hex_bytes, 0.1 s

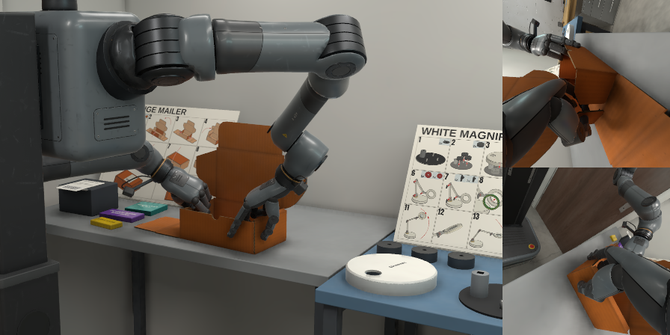R 28 451 1561, 5 97 23, -98 0 21, 30, tips 23 43 121, 30 117 118, 6 61 125, -13 42 62. L -121 456 1739, 38 78 50, -81 2 59, 0, tips 15 -39 107, 24 -53 108, 6 -45 63, -14 -43 56. Base. Camera 494, 0 19 98, 100 -1 0

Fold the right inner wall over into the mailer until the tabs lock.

8057FC810800800800D85800800800800800800800800800800800800800800800800800800FFF800800800800800800800800800800800800800800800
